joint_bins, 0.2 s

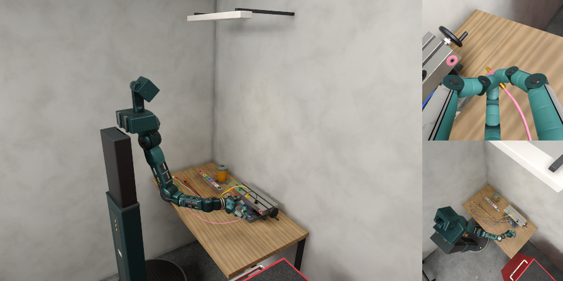R joints 68 16 83 -98 48 -108, 415 -484 968, 60 -57 -57, -75 -13 -65, 0, tips 0 1 144, 10 5 150, -10 6 150. Torso joints 734. Base. Camera -559 -1320 1940, 59 71 -37, 77 -64 2

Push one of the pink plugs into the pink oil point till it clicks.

114 147 94 135 136 111 70 128 128 128 128 128 128 128 128 128 128 128 128 128
